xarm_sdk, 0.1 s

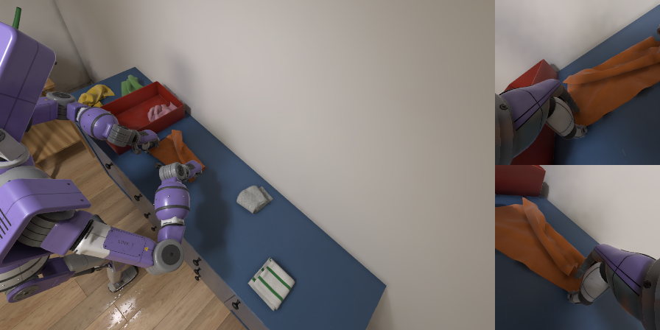R 517 -177 16, 3 0 -100, 99 14 3, 18, tips 15 22 125, 15 66 126, 6 43 74, -10 40 66. L 481 53 16, 3 0 -100, -99 -14 -3, 18, tips 15 -24 125, 15 -69 126, 6 -43 75, -10 -40 66. Base. Camera 180 -614 1000, 49 26 -83, 67 -73 16
right.set_servo_cartesian([516.7, -177.2, 15.6, 178.4, 0.3, 98.0])
right.set_gripper_position(157)
right.move_thumb(15.0, 22.3, 124.7)
right.move_index(15.3, 66.5, 125.5)
right.move_middle(6.1, 43.4, 73.9)
right.move_ring(-9.8, 40.2, 66.0)
left.set_servo_cartesian([481.5, 52.7, 15.8, -178.4, -0.1, -82.1])
left.set_gripper_position(157)
left.move_thumb(14.6, -23.6, 124.9)
left.move_index(15.0, -69.1, 125.6)
left.move_middle(6.3, -43.4, 74.5)
left.move_ring(-10.1, -40.3, 66.0)
base.move(0.0, 0.0, 0.0)

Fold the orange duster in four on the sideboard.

right.set_servo_cartesian([518.7, -177.5, 12.7, 178.4, 0.3, 98.0])
right.set_gripper_position(0)
right.move_thumb(15.0, 28.6, 124.7)
right.move_index(15.3, 61.3, 125.6)
right.move_middle(6.0, 44.3, 74.0)
right.move_ring(-9.8, 40.2, 66.1)
left.set_servo_cartesian([484.4, 53.7, 13.9, -178.2, 0.0, -82.0])
left.set_gripper_position(79)
left.move_thumb(14.7, -30.1, 124.4)
left.move_index(14.8, -63.6, 125.8)
left.move_middle(6.2, -43.9, 73.8)
left.move_ring(-9.9, -39.9, 65.9)
base.move(0.1, 0.0, 0.0)
